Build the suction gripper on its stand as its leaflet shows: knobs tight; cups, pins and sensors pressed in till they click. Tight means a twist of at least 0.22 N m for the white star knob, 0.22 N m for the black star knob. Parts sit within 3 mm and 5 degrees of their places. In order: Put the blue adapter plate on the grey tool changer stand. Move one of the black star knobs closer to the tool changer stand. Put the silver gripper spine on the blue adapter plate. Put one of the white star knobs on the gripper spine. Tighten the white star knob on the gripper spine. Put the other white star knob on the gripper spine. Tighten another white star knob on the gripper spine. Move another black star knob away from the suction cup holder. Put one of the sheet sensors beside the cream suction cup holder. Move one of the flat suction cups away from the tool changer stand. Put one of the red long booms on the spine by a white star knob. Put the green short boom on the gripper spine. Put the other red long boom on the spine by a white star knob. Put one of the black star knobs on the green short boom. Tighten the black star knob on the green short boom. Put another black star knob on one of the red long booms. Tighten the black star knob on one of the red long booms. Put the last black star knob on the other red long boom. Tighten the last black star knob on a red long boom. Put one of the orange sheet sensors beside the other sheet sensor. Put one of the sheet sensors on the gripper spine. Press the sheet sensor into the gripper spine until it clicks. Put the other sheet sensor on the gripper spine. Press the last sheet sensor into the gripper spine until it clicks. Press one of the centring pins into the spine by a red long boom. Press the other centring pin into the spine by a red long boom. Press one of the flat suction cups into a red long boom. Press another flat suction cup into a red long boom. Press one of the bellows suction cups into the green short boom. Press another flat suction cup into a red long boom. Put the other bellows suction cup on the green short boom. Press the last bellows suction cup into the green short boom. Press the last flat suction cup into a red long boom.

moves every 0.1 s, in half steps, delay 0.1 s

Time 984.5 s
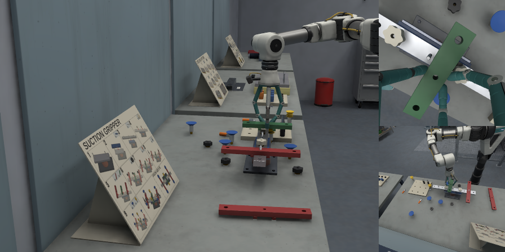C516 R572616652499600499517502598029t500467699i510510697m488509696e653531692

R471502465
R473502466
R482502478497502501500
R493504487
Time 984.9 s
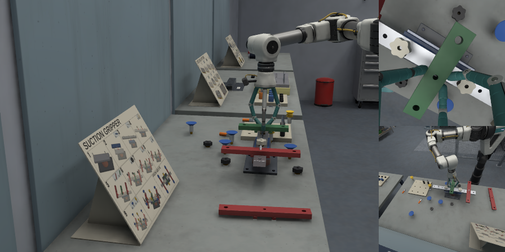C516 R568617647500600498517502598029t500467699i510510697m488509696e646531691

R500506496
R504506497
R504506497
R504506497
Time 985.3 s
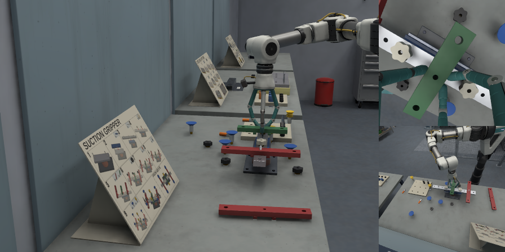C516 R567619647499600497518503598029t500467699i510510697m488509696e644531691

R504504497
hold
hold
hold
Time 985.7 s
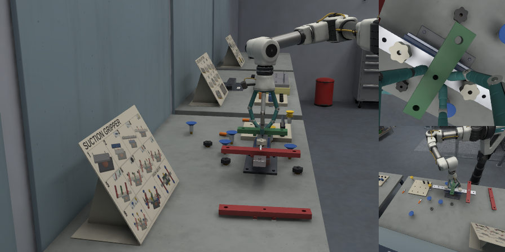C516 R567620647499600497518503598029t500467699i510510697m488509696e644531691

hold
hold
R503496499
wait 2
R503512499
R504526497
R504532497
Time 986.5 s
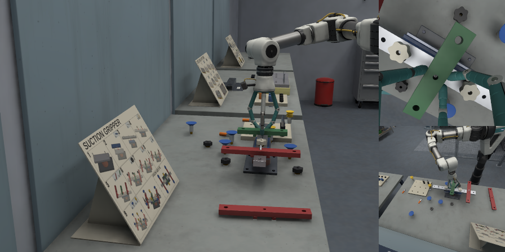C516 R567621647499600497518503598029t500467699i510510697m488509696e644531691

R504528497
R503516499
hold
hold
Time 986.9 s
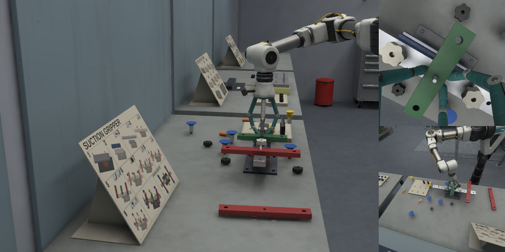C516 R567626647499600497518503598029t500467699i510510697m488509696e643531691

hold
Rt500516496i499493499m501494499
Rt500501500i500500501m500500501
R503494499t500499500i501500500m499500500
Rt500498500i502500500m498500500
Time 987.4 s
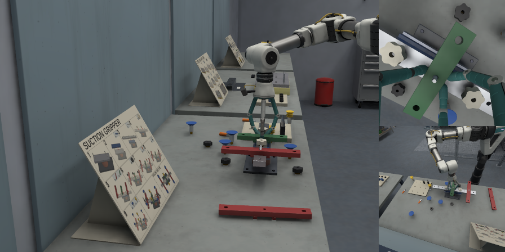C516 R567626647499600497518503598030t500466699i510511697m488511697e643531691

R504492497t500498500i503500500m497500500
Rt500498500i503501500m497501500
R502494496t500492500i516506501m484507501
Rt500490500i524510502m479509502
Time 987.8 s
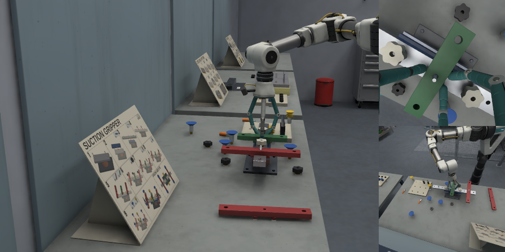C516 R567626647499600497518503598036t500463699i513512697m486511697e643531691

Rt500494500i519507502m483507502
Rt500500501
Rt500503500
Rt500504500
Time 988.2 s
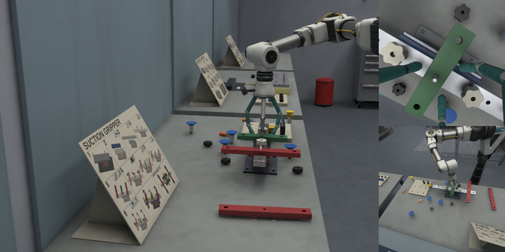C516 R567625647499600497518503598070t500455699i534520699m466520699e643531691

R503482499t500501500i503502500m497502500
R503454499t500499500e513506502
R500434478502498501500
R495432439
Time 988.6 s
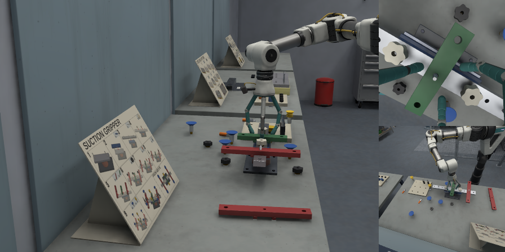C516 R567623647499600497518503598072t500458699i537521699m464521699e644531691

R488450400
R484470373501498498500
R483488361501498498500
R483498357
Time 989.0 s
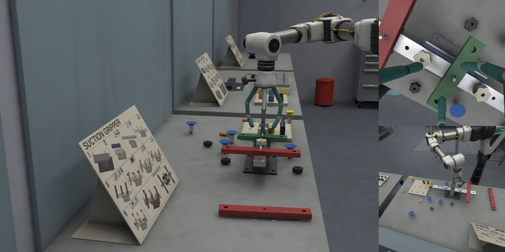C516 R566614634499600498517502599074t500457699i537522699m463522699e636532690

R483502357
R483504357500498500500
R483504357e371506436
R484504355500498500500e372504426
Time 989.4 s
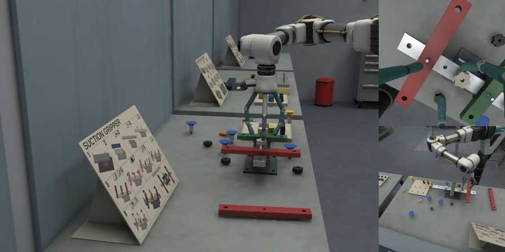C516 R562614611500600499516501599074t500457699i537522699m463522699e614533683

R484502355e376502417
R485502358e384508410
R485502358499498502500e391506402
R485502358
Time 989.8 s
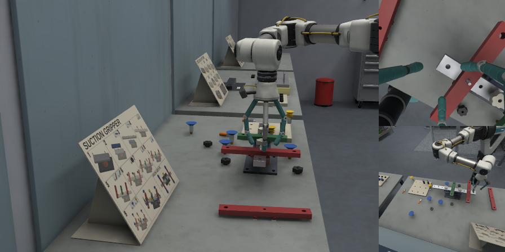C516 R559615587500600499515501599074t500457699i537522699m463522699e591534669

R483506357499498502500
R484510359500498500500
R487526368
R487546379500498500500
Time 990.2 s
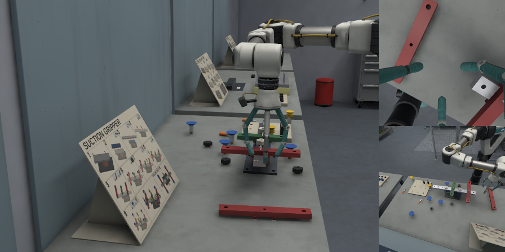C516 R556617563500600499514501599074t500457699i537522699m463522699e574536649

R491572403499498502500
R494594432501498503500
R498596461
R501584480499498502500
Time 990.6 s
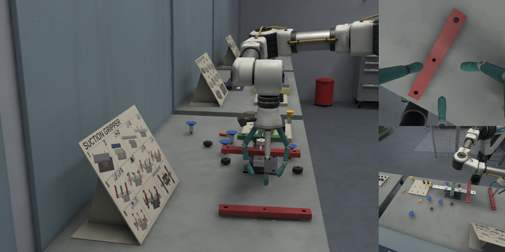C516 R554627546500600500513500599074t500457699i537522699m463522699e565542633

R502560492
hold
hold
hold
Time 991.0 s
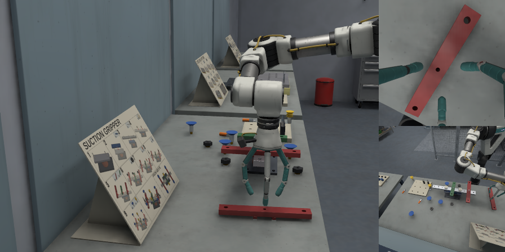C516 R553639543500600500512500599074t500457699i537522699m463522699e564548629

hold
R503520499e501504498
R504542497
R504556497
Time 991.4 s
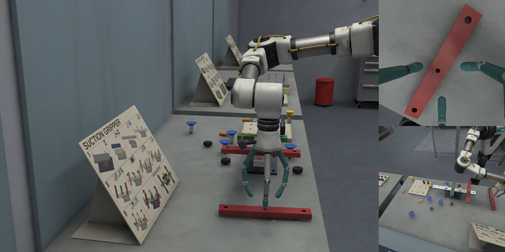C516 R553641543500600500512500599074t500457699i537522699m463522699e565548629

R504554497
R504536497
hold
hold
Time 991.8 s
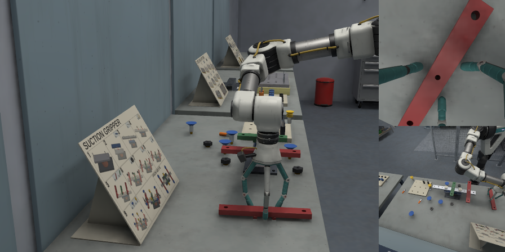C516 R554650543500600500512500599074t500457699i537522699m463522699e565552628

R503498499
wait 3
Rt500503500i498498500m502499500
Rt500508500i493496500m507496500
Rt500512500i490494500m510494500
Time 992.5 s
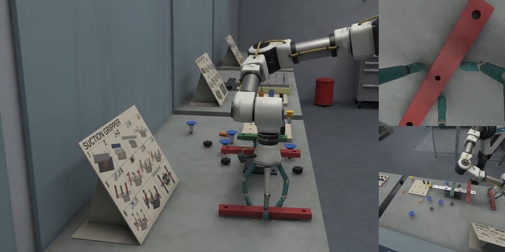C516 R554650543500600500512500599071t500458699i536521699m464521699e565552628

Rt500512500i490494500m510494500
Rt500512500i490494500m510494500
Rt500502500i490494500m510494500
Rt500505499i496497499m504497499
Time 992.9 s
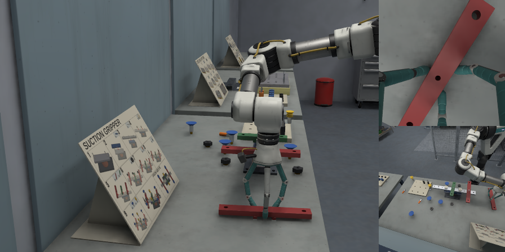C516 R554650543500600500512500599046t500470700i525515700m475515700e565552628

Rt500515495i487490495m513490495
Rt500526492i478484490m522484490
Rt500528491i476482490m523482490
R503494499i484482492m515481492
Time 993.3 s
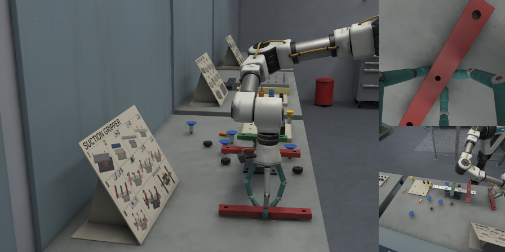C516 R554650543500600500512500599032t500471699i513514697m487514696e565552628

R503476499t500525493i493481495m507481495
R503456499t500525492i495480495m506480495
R501444498i496479495m505479495
R501444498
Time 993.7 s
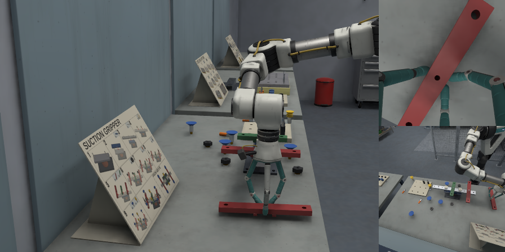C516 R554646543500600500512500599029t500469699i511512696m489512696e565551628

R504462497t500527492i497480496m503480496
R504476497t500528492i498480496m501480496
hold
Ri500480496m500480496
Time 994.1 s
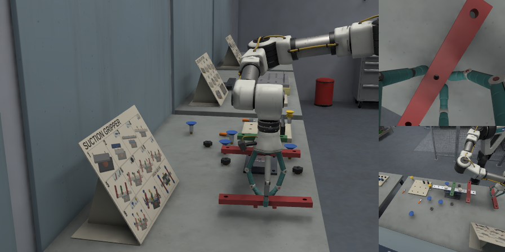C516 R554641543500600500512500599029t500468699i511510696m489511696e565548629

hold
Ri502480496m498480496
R503480499
R503452499
R502416501
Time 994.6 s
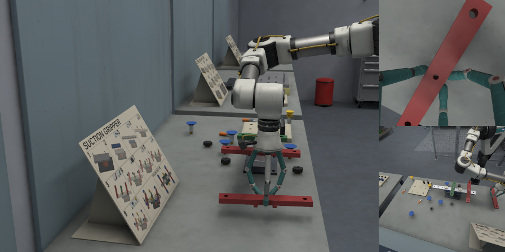C516 R554640543500600500512500599030t500467699i512510696m488510696e564548629

R504384505
R507370522499502502500
R512370547e522440558
R516392578e539444587
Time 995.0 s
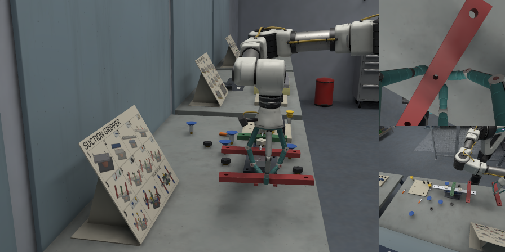C516 R554622545499600499513501599030t500467699i512510696m488510696e565541632

R523422606498502499500
R526452625
R529474636t500530491i502481497m498481497
R528486640500502500500
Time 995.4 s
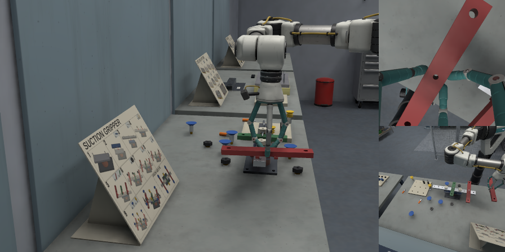C516 R557610563499600498514502599030t500467699i512510696m488510696e573533648

R530492639
R530494639500502500500
R530494639500502500500
R530494639
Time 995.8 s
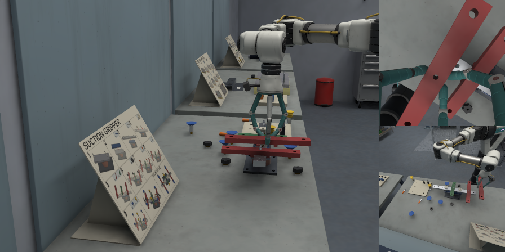C516 R561609587499600498515502599030t500467699i512510696m488510696e591533669

R530492639500502500500
R530492639500502500500
R529492641
R529494641500502500500
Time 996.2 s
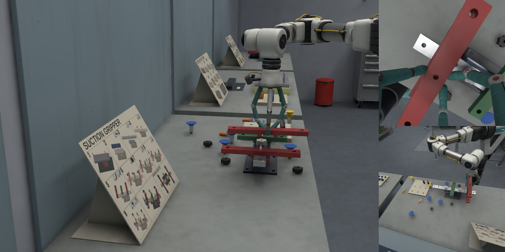C516 R566609610498600497516503599030t500467699i512510696m488510696e615533683

R529494641e645496538
R529494641500502500500e638502528
R528492640
R528492640500502500500
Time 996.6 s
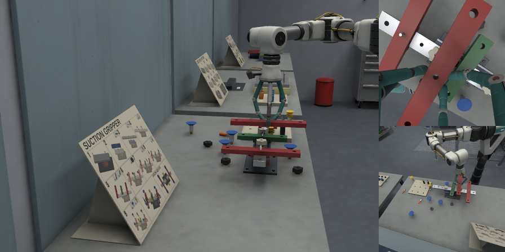C516 R570608634498600497517503599030t500467699i512510696m488510696e639532690

R530494639500502500500
R529492641e601502500
R529492641t500531490e589506496
R529494641500502500500
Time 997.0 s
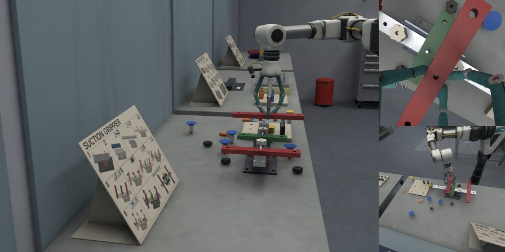C516 R574608658498600496518504598030t500467699i512510696m488510696e657531691

R529498636
R527506628500504500500
R525516618e534502495
R519528595e521510497
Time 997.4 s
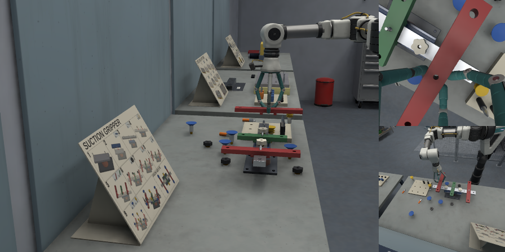C516 R579609681498600495519505598030t500467698i512510696m488510696e668531690

R513540563
R506536532
R504524511502500501500
hold
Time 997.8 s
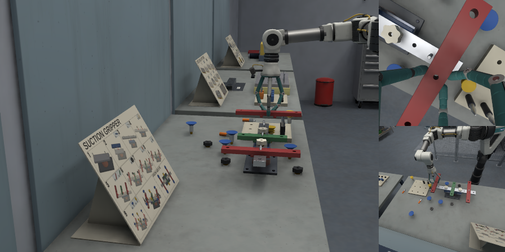C516 R581616692498600496520505598030t500467698i512510696m488510696e671532690

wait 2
R502494496
hold
R500494496
hold
R498494495
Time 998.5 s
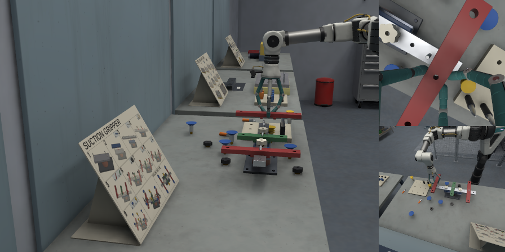C516 R581616692498600496520504598030t500467698i512510696m488510696e671532690

hold
hold
hold
R490496484
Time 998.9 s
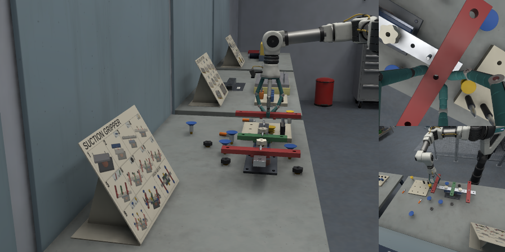C516 R580616692498600496520504598030t500467698i512510696m488510696e671532690

R479500471
R472500463
R473502466
R483502476
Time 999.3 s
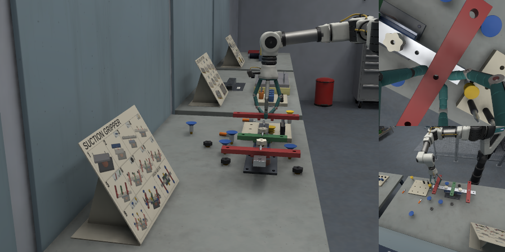C516 R577617688498600496519504598030t500467698i512510696m488510696e668532690

R494504486
R499504493
R502506496
R502506496
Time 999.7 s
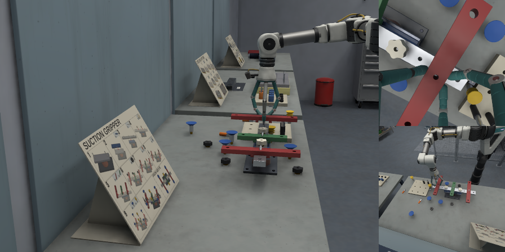C516 R575619686498600496520504598030t500467698i512510696m488510696e666532691

R501506498
R501502498
hold
hold
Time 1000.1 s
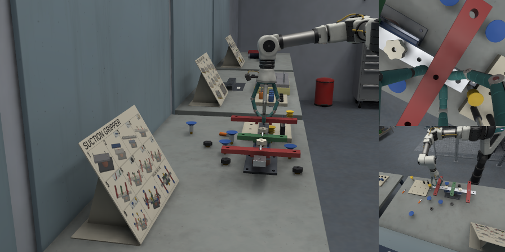C516 R575620686498600496520504598030t500467698i512510696m488510696e665532691

R502496496
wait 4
R501510498e492508503
R501526498e490510502
R501532498e489508504
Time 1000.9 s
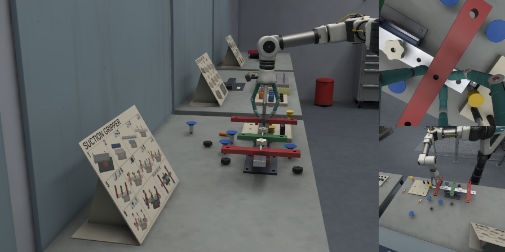C516 R575622686498600496520504598030t500467698i512510696m488510696e665532691

R501526498e490506502
R502514496e492504503
R502504496
hold
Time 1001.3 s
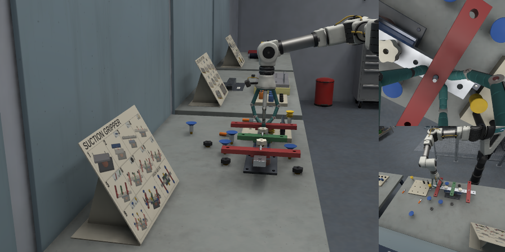C516 R575627686498600496520504598030t500467698i512510696m488510696e664533691

hold
R501498498t500516496i499494499m501494499
R501496498t500501500i499500500m500500501
R501494498t500499500i501500500m499500500
Rt500498500i502500500m498500500
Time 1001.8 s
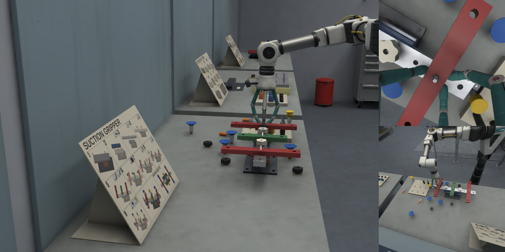C516 R575627686498600496519504598031t500467699i511511696m488511696e664533691

R502492496t500499500i503500500m497500500
Rt500498500i504501500m497501500
R502494496t500491500i516507501m484507501
Rt500490500i524510502m477510502
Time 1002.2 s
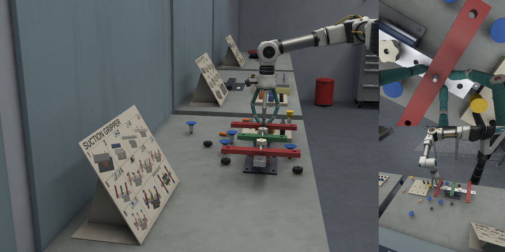C516 R575626686498600496520504598036t500464699i514512696m486512696e665533691

R501496498500502500500t500494500i518507502m482507502
Rt500500501i508503502m492503502
Rt500503501
Rt500504501
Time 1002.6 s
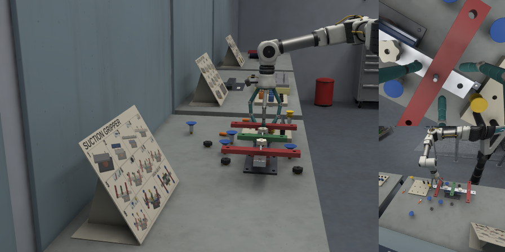C516 R575626686498600496520504598072t500455699i535521699m465521699e665533691

Rt500503500
hold
R503500499
hold
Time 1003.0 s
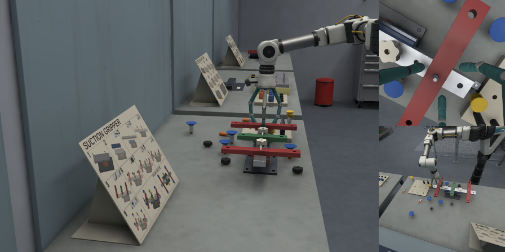C516 R575626686498600496520504598068t500459700i535520700m465521700e665533691

hold
hold
R501478498
R501458498
R501436498
